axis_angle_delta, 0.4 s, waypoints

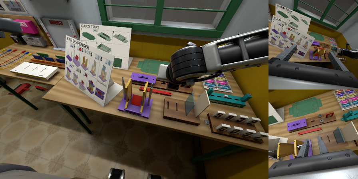R 443 -98 228, 60 -8 -80, -15 -99 -1, 30. L 320 315 446, 77 -41 -50, -33 -91 24, 110. Base. Camera 118 10 526, 65 8 -75, 12 -99 0

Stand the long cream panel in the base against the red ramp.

right position: -0.4 -16.0 -2.1; rotation: 0.21 -0.34 0.92 1.8
left position: 0.0 0.0 0.0; rotation: 0.72 0.20 0.67 0.1
